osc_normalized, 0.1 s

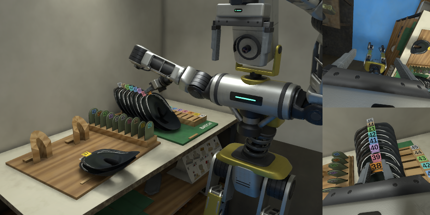R -141 -676 211, 1 -83 -56, -100 -1 0, 31. L 395 84 531, 0 0 -100, 0 -100 0, 110. Base. Camera 1032 366 628, -74 -60 -31, -63 78 1

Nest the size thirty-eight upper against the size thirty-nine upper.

[-0.003, -0.006, -0.019, 0.009, 0.003, 0.000, 0.62, 0.000, 0.000, 0.000, 0.000, 0.000, 0.000, -1.00, 0.000, 0.000, 0.000]
